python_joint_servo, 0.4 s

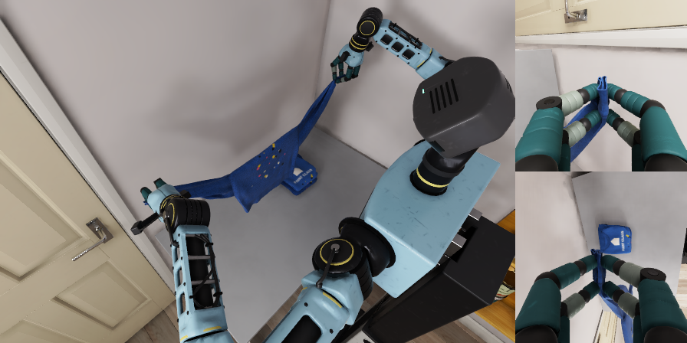R joints 96 70 -72 92 87 -100 -149, 501 -402 563, 26 0 -97, -95 17 -26, 2, tips 18 -11 129, 19 7 129, -19 9 129, -19 -8 129. L joints 61 101 -52 128 68 -48 -140, 502 387 565, 82 0 -57, 57 0 82, 0, tips 18 9 129, 19 -7 128, -19 -7 129, -19 10 131. Torso joints 940. Base. Camera 23 480 1146, 47 -44 -76, -69 -72 -2
right.servo_j([1.684, 1.224, -1.264, 1.611, 1.524, -1.746, -2.594])
right.gripper.move(0.002)
right.move_thumb(0.018, -0.011, 0.129)
right.move_index(0.019, 0.007, 0.129)
right.move_middle(-0.019, 0.009, 0.129)
right.move_ring(-0.019, -0.008, 0.129)
left.servo_j([1.066, 1.770, -0.901, 2.235, 1.190, -0.830, -2.439])
left.gripper.move(0.000)
left.move_thumb(0.018, 0.009, 0.129)
left.move_index(0.019, -0.007, 0.128)
left.move_middle(-0.019, -0.007, 0.129)
left.move_ring(-0.019, 0.010, 0.131)
torso.move(0.940)
base.move(0.000, 0.000, 0.000)

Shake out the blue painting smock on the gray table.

right.servo_j([1.689, 1.262, -1.254, 1.662, 1.538, -1.753, -2.578])
right.gripper.move(0.000)
right.move_thumb(0.019, 0.007, 0.120)
right.move_index(0.019, -0.018, 0.113)
right.move_middle(-0.019, -0.017, 0.113)
right.move_ring(-0.019, 0.018, 0.113)
left.servo_j([1.078, 1.824, -0.906, 2.274, 1.209, -0.808, -2.431])
left.move_thumb(0.019, -0.009, 0.120)
left.move_index(0.019, 0.019, 0.112)
left.move_middle(-0.019, 0.018, 0.113)
left.move_ring(-0.019, -0.020, 0.111)
base.move(0.048, 0.000, -0.006)
